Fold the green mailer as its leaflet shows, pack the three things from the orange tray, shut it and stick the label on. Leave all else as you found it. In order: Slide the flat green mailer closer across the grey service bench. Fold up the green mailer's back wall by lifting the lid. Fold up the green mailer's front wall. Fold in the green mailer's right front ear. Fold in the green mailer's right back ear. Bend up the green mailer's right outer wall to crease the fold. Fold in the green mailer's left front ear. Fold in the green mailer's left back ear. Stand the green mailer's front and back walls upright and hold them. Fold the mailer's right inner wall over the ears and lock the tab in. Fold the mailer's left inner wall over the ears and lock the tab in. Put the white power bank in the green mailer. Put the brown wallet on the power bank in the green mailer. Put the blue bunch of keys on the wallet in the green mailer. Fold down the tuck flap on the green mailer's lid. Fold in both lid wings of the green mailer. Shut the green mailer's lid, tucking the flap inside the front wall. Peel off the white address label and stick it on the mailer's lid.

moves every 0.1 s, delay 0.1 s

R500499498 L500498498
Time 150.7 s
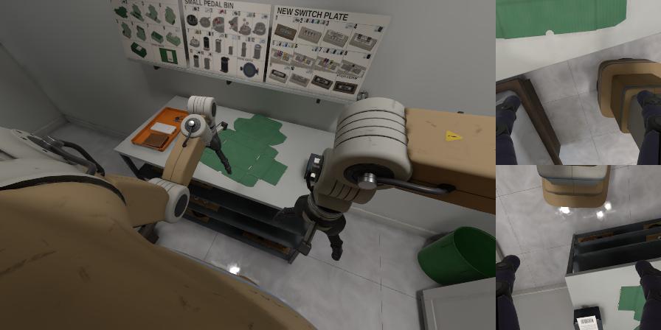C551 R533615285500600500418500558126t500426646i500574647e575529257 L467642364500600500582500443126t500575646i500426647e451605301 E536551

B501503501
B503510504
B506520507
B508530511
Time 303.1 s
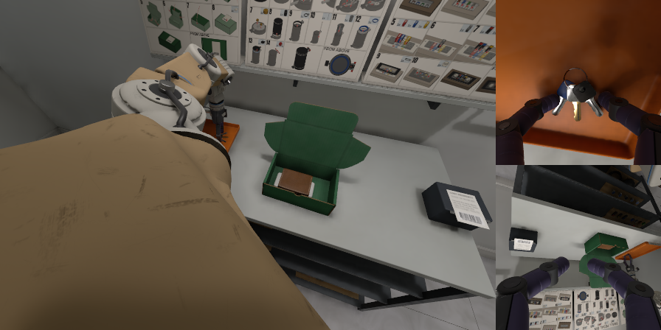C550 R620578212482570569402487487020t500482646i500518647e594538126 L469650413500600500502500600042t500530646i500471646e468556362 E566550

L499501498
hold
Lt500492498i500512497
hold
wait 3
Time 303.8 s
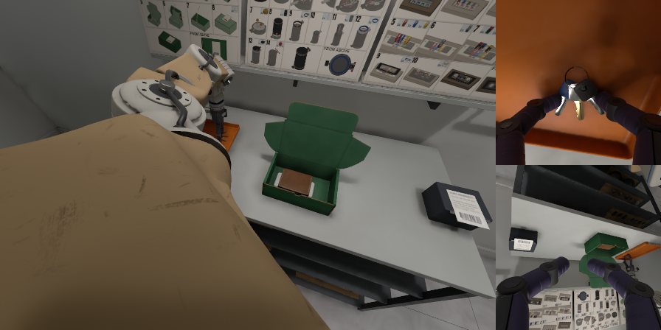C550 R620578212482570569402487487020t500482646i500518647e594538126 L469650414500600500502500600037t500528645i500474646e468556362 E566550

hold
L499499498
L499497498
L499495498
L499493498
L500492498
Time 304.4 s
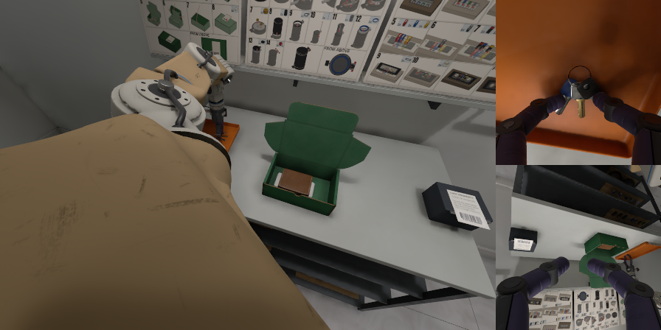C551 R620578212482570569402487487020t500482646i500518647e594538126 L469649413500600500502500600030t500524645i500478645e468555362 E566550

L500490498t500495499
L499489498t500496499i500505499
L499489498t500499500i500501500
L499492498t500500501i500500501
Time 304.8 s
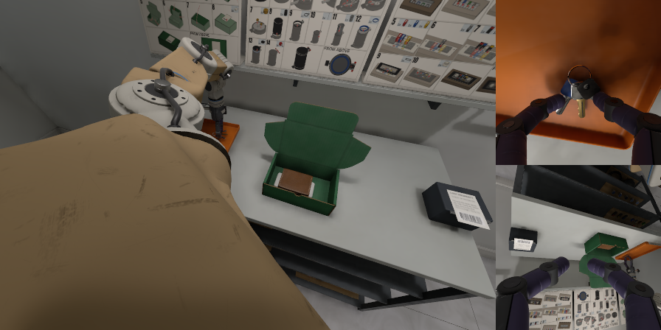C551 R620578212482570569402487487020t500482646i500518647e594538126 L469646413500600500502500600030t500524645i500478645e466553362 E566550

hold
hold
Lt500495499i500505499
Lt500497500i500502501
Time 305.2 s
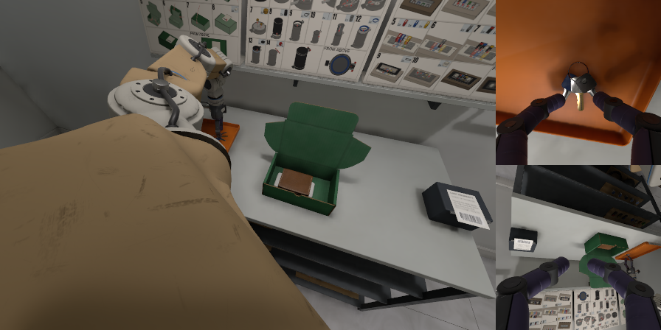C551 R620578212482570569402487487020t500482646i500518647e594538126 L469645413500600500502500600030t500524646i500478646e466551362 E566550

Li500503500
L500498498500498500500t500506501i500493501
L499496499500487500500
L498495499501475500500t500506500i500493500
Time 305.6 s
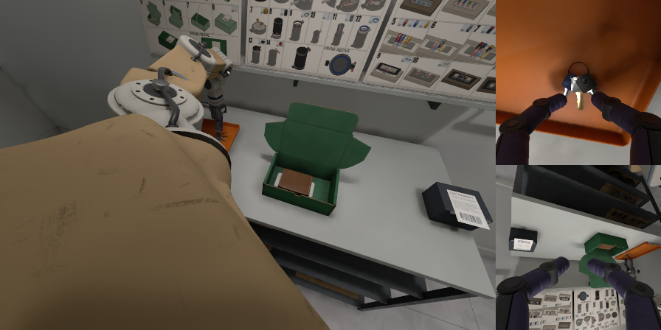C551 R620578212482570569402487487020t500482646i500518647e594538126 L469645413500600500499500600030t500524646i500478646e466552362 E566550

L498495499501469500500t500504500i500495500
L498494498500468500500t500505500i500495500
L498494499500468500500
L498495499500468500500t500505500i500495500
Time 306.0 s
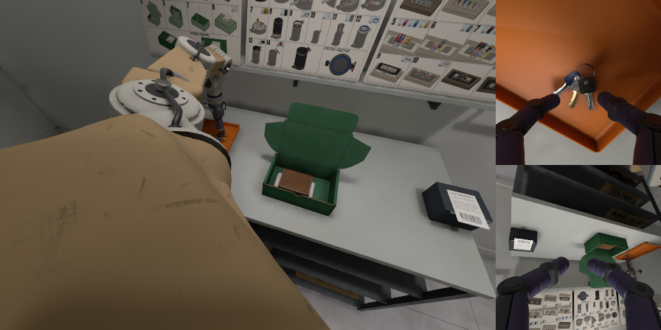C551 R620578212482570569402487487020t500482646i500518647e594538126 L468643413500600500457500590043t500530646i500471646e466552362 E566550

L498495498500469500500t500503500
L498495498500469500500t500504500i500495500
L497496498500468500500
L498496499500468500500t500504500i500495500
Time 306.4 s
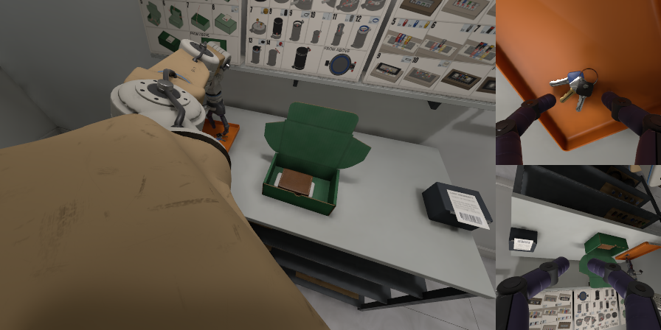C551 R620578212482570569402487487020t500482646i500518647e594538126 L467642414500600500421500561052t500535646i500466646e468553362 E566550

L499496499500468500500
L498497499501469500500t500505500i500495500e505502501
L498498498501469500500
L497497498500468500500t500505500i500495500
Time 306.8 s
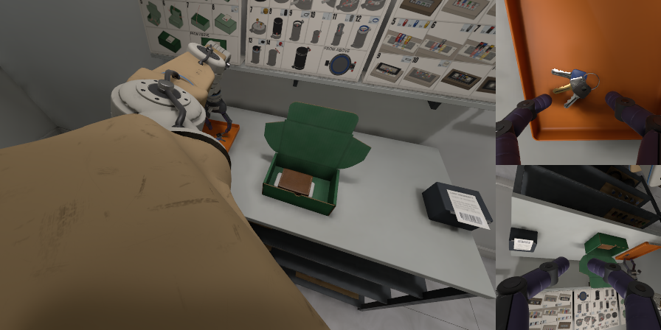C551 R620578212482570569402487487020t500482646i500518647e594538126 L467641414500600500402500520061t500539646i500461646e471555362 E566550

L498497498500468500500t500503500
L498497499500471500500e498498500
L499498499500482500500
L499498498500493500500
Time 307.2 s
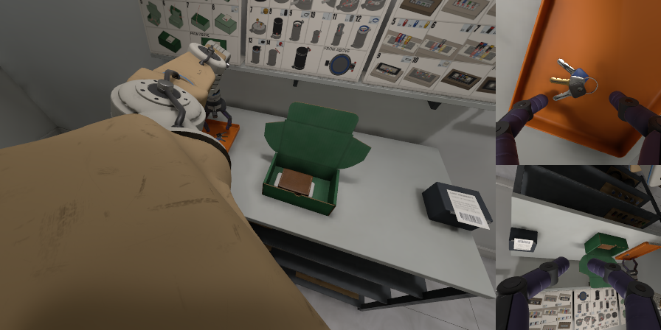C551 R620578212482570569402487487020t500482646i500518647e594538126 L466641414500600500403500476068t500543646i500458646e472555362 E566550

hold
hold
L499508498
L498517498
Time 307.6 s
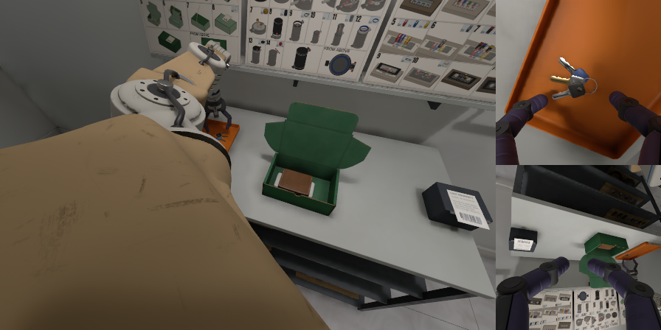C551 R620578212482570569402487487020t500482646i500518647e594538126 L466641414500600500404500474068t500543646i500458646e471555362 E566550

L498519498
L499515499
L499507499
L499501499
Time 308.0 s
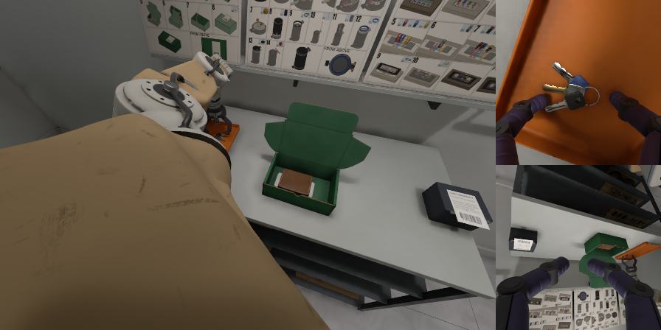C551 R620578212482570569402487487020t500482646i500518647e594538126 L465649414500600500403500474068t500543646i500458646e472559361 E566550

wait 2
Lt500499500i500501500
Lt500495500i500507500
L500499498t500499500i500501500
L500500498t500496500i500506500
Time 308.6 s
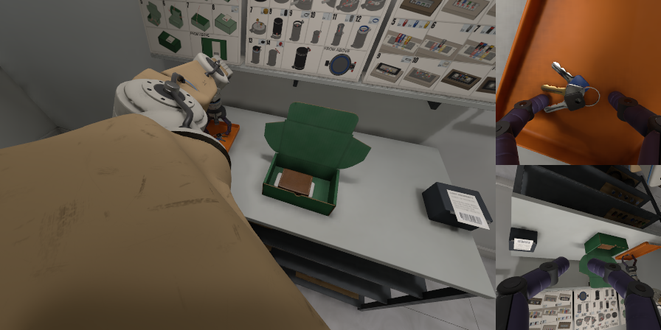C551 R620578212482570569402487487020t500482646i500518647e594538126 L465649414500600500403500474066t500542646i500459646e472560361 E566550

L500501498t500499500i500501500
L499501498t500496500i500506500
Lt500493499i500510499
Lt500491499i500514499
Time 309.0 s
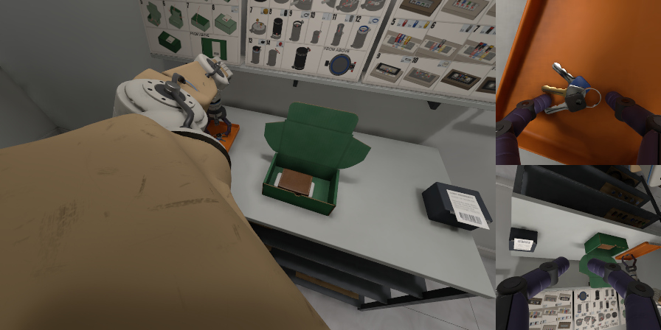C551 R620578212482570569402487487020t500482646i500518647e594538126 L466650414500600500404500474060t500539646i500462646e472561361 E566550

Lt500491499i500515498
Lt500502501i500497501
L500500498i500492502
Lt500506501i500490502
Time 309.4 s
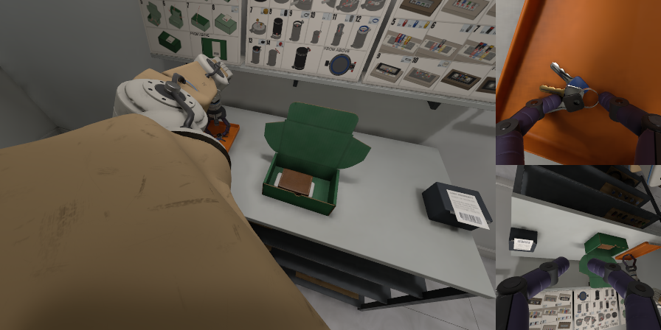C551 R620578212482570569402487487020t500482646i500518647e594538126 L465650414500600500404500474042t500531645i500472645e472561361 E566550

Li500491502
Lt500504501i500491502
Lt500501500i500497501
Lt500495499i500505500
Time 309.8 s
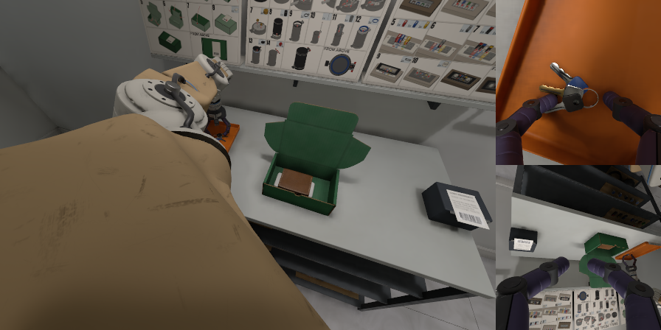C550 R620578212482570569402487487020t500482646i500518647e594538126 L465650414500600500404500474050t500536646i500469646e472561361 E566550

Lt500491498i500510498
Lt500490498i500513498
Lt500492499i500512498
Lt500495500i500506500
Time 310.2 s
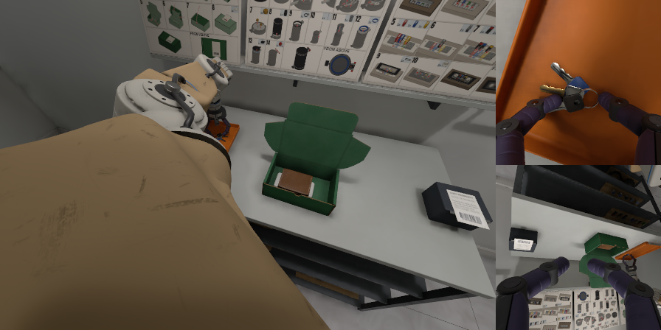C551 R620578212482570569402487487020t500482646i500518647e594538126 L465650414500600500404500474038t500529645i500474645e472561361 E566550

hold
hold
Li500506499
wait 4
L499500498
L499498498
L499494499
L499489499t500495499i500507499
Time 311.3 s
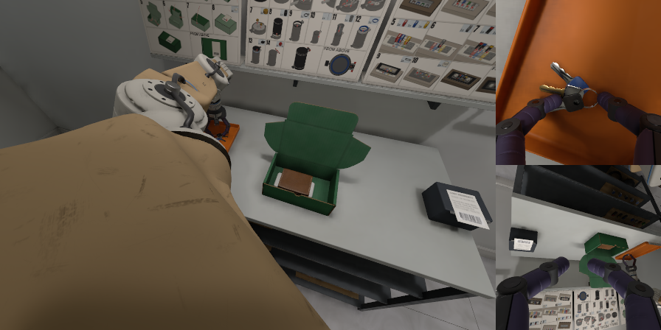C551 R620578212482570569402487487020t500482646i500518647e594538126 L465650414500600500403500474038t500529646i500474646e472560361 E566550

L500485498t500495499i500507499
L500481497t500495499i500506499
L500483497t500495499i500507499
Lt500501501i500495502
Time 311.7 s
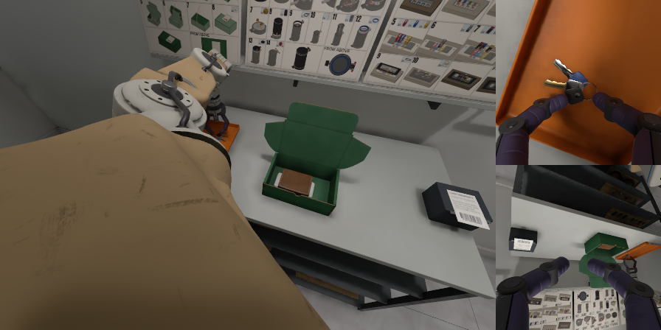C551 R620578212482570569402487487020t500482646i500518647e594538126 L465646414500600500403500474026t500524645i500481645e471557362 E566550

L499496497
Lt500503502
L499498498
hold
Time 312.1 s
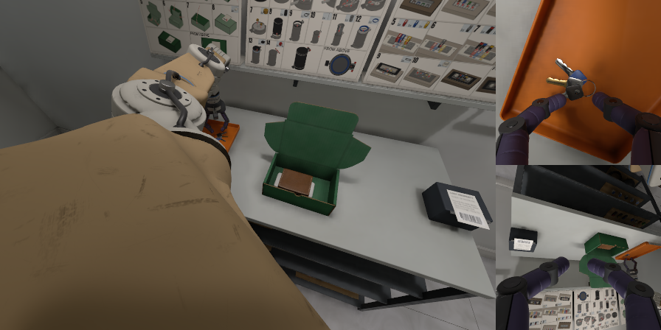C551 R620578212482570569402487487020t500482646i500518647e594538126 L465643414500600500403500474029t500524646i500478646e471556362 E566550

Lt500501500i500498500
L501500499i500498500
L503502500t500502500i500497500
L504503500t500502500
L505504500t500502500i500498500
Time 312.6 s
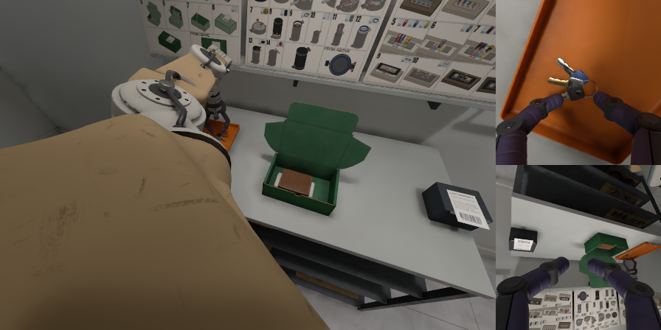C551 R620578212482570569402487487020t500482646i500518647e594538126 L466643414500600500403500474033t500525646i500475647e472556362 E566550

L505504500t500503500i500497500
L504503500t500502500i500498500
L503502500
hold
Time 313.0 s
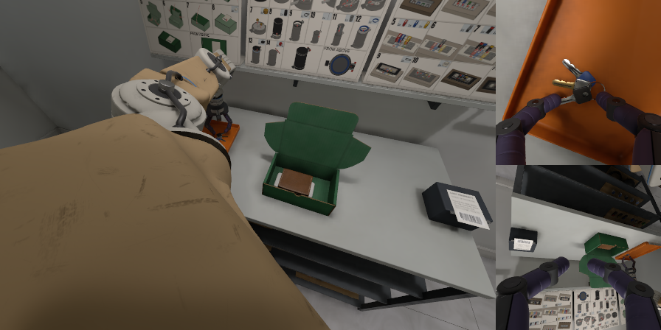C551 R620578212482570569402487487020t500482646i500518647e594538126 L468646415500600500403500474039t500528646i500472647e474558361 E566550

hold
hold
L499501498
L499504498
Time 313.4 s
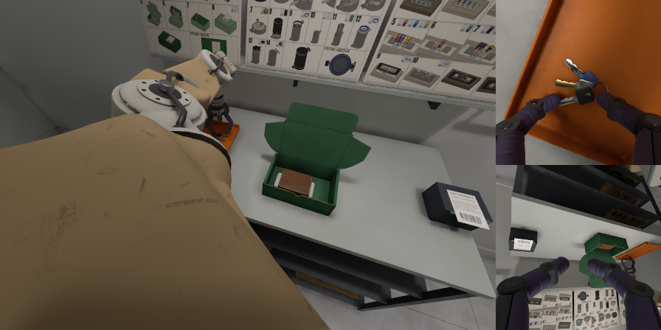C551 R620578212482570569402487487020t500482646i500518647e594538126 L469646415500600500403500474039t500529646i500472647e474558361 E566550

L500506498
L500505498
hold
hold
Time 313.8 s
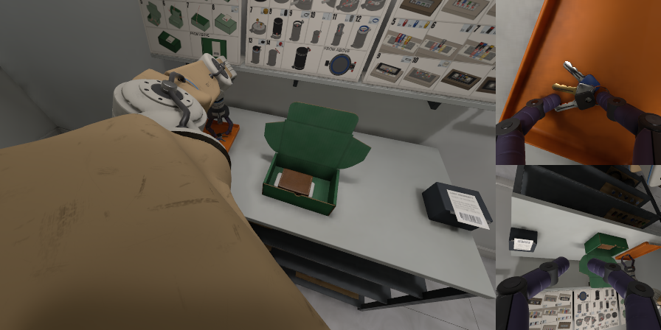C551 R620578212482570569402487487020t500482646i500518647e594538126 L469649415500600500403500474039t500529646i500472647e474560361 E566550

hold
Lt500497499i500504499
L500499499t500494498i500509498
Lt500498500i500503500
L499499498t500496499i500506499
L499499498t500501501i500499501
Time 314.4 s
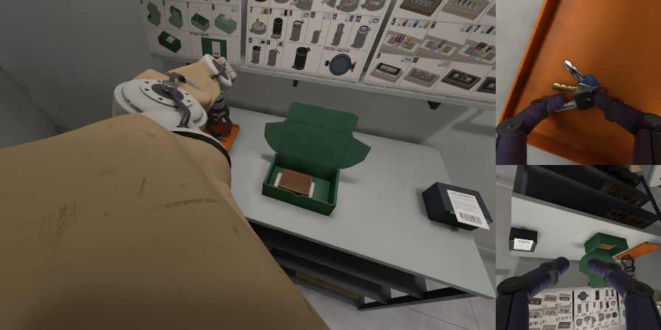C551 R620578212482570569402487487020t500482646i500518647e594538126 L469650415500600500403500474031t500525645i500477645e474561361 E566550

Lt500497500i500505499
Lt500495499i500508498
L500499498t500494499
Lt500495499i500506499
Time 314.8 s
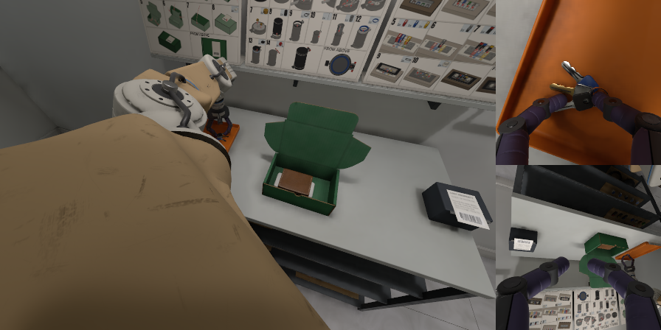C551 R620578212482570569402487487020t500482646i500518647e594538126 L469650415500600500403500474024t500522645i500482645e474561361 E566550

Li500502500
L499499498t500498500i500501501
Lt500499501i500500501
Lt500497499i500504499
Lt500497499
Lt500495499i500506499
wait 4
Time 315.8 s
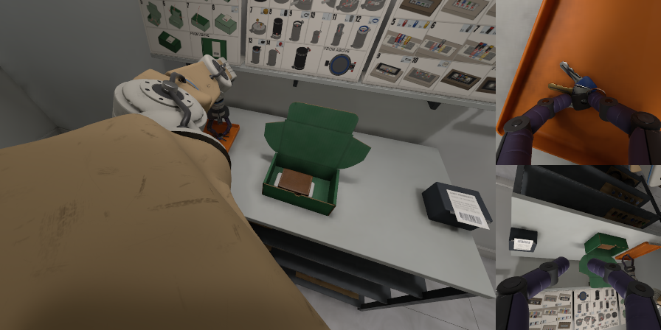C551 R620578212482570569402487487020t500482646i500518647e594538126 L469650415500600500403500474017t500519646i500485645e474561361 E566550

hold
L500496498
L500492498
L499489498
L499486498t500496499i500506498
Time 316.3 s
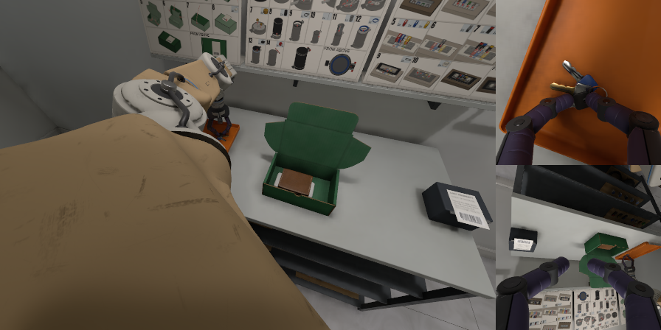C551 R620578212482570569402487487020t500482646i500518647e594538126 L469648415500600500403500474011t500516645i500488645e474560361 E566550

L499483498t500496499i500505498
L500483497t500496499i500504499
L500488497t500503501i500496502
Lt500503502i500493503
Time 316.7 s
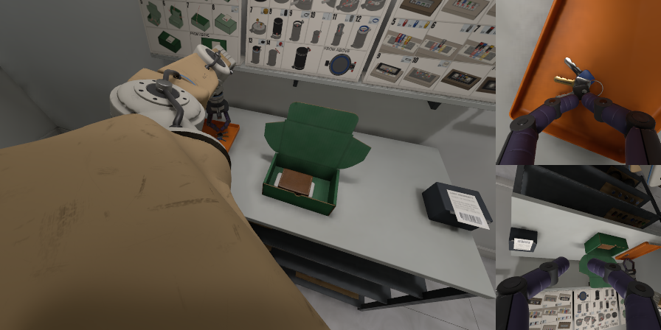C551 R620578212482570569402487487020t500482646i500518647e594538126 L469642415500600500403500474001t500512644i500493643e473556362 E566550

Li500493503
Lt500503501i500494502
L500498498500509500500
L500498498500522500500i500497500
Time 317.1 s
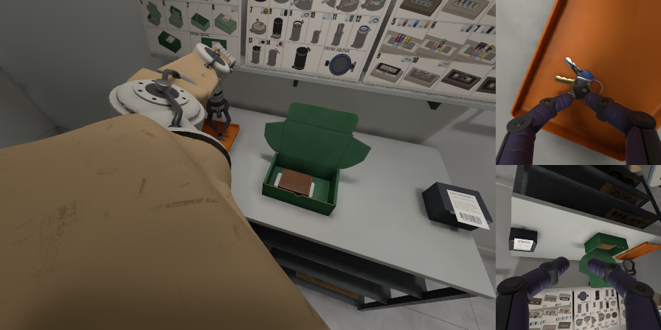C551 R620578212482570569402487487020t500482646i500518647e594538126 L469642415500600500403500475014t500516646i500485647e473555362 E566550

L499499497500530500500t500503500i500496500
L500499497500532500500t500502500i500497500
L500499497500533500500t500504500i500495500
L500499497500532500500i500497500
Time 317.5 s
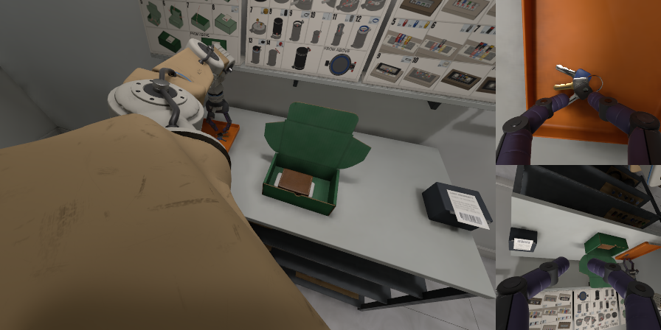C551 R620578212482570569402487487020t500482646i500518647e594538126 L469642415500600500401500517020t500519646i500482647e470553362 E566550

L500499497500532500500t500505500i500495500
L500499498500532499500t500502500i500498500
L499499498500532500500t500505500i500495500
L500499497500532500500t500502500i500497500
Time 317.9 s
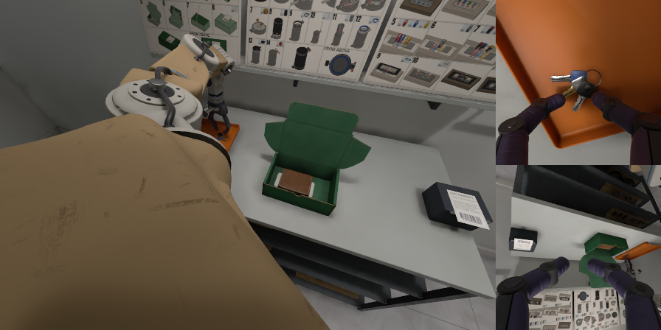C551 R620578212482570569402487487020t500482646i500518647e594538126 L469643414500600500420500560029t500523646i500478647e467551362 E566550

L500498497500532500500t500506500i500494500
L500498498500532500500t500502500i500498500
L500499498500532500500t500506500i500494500
L500499497500532500500t500502500i500498500
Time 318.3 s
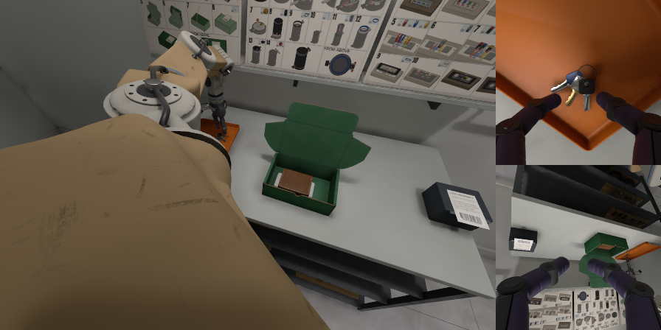C551 R620578212482570569402487487020t500482646i500518647e594538126 L469643414500600500455500590038t500528646i500473647e466550363 E566550

L500499497500532500500t500506500i500494500
L499499498500532500500
L500499498500523500500i500496500
hold
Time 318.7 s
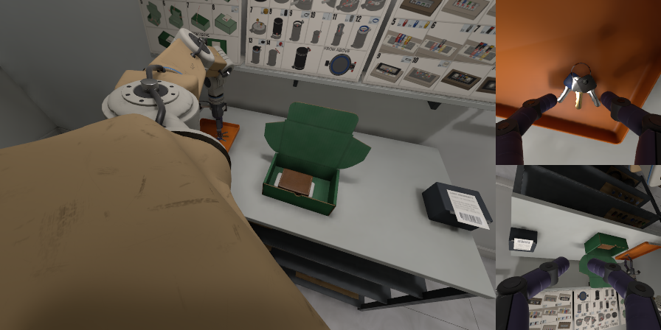C551 R620578212482570569402487487020t500482646i500518647e594538126 L469643413500600500500500600049t500534646i500468647e465549363 E566550

hold
L499505500
L499512500
L500513500
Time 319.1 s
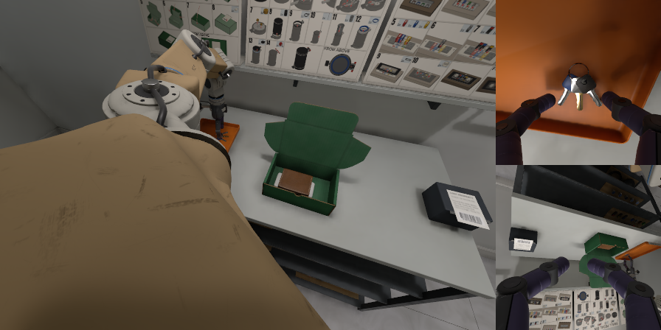C551 R620578212482570569402487487020t500482646i500518647e594538126 L469645414500600500504500600051t500534646i500466647e466549363 E566550

L500510500
L499505500
hold
L500498498
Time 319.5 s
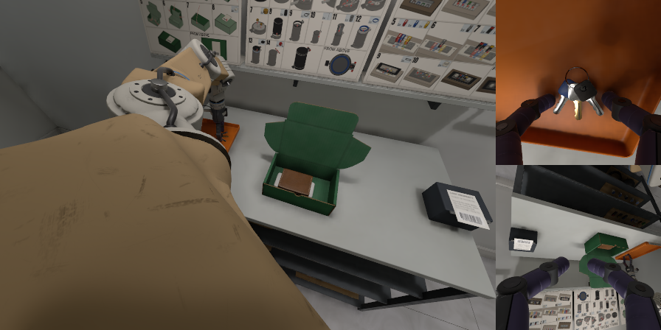C551 R620578212482570569402487487020t500482646i500518647e594538126 L469649414500600500504500600051t500534646i500466647e468553362 E566550

hold
hold
Li500501500
L499499499t500496500i500506499
Lt500498500i500502500
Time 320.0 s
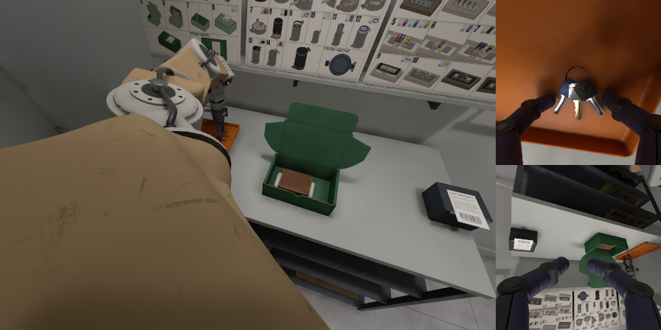C551 R620578212482570569402487487020t500482646i500518647e594538126 L469649414500600500504500600051t500534646i500467647e468553362 E566550

L499499498t500496499i500505499
L500500498t500497500i500502500
Lt500497500i500505500
L500500499t500496499i500506499
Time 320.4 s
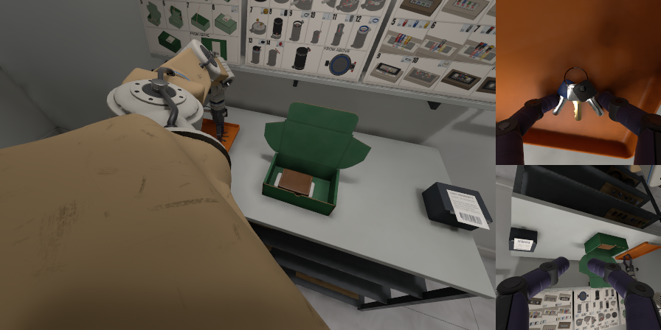C551 R620578212482570569402487487020t500482646i500518647e594538126 L469650414500600500504500600042t500530646i500471646e468554362 E566550

Lt500496499i500506499
Li500506499
L499499499t500497500
hold
hold
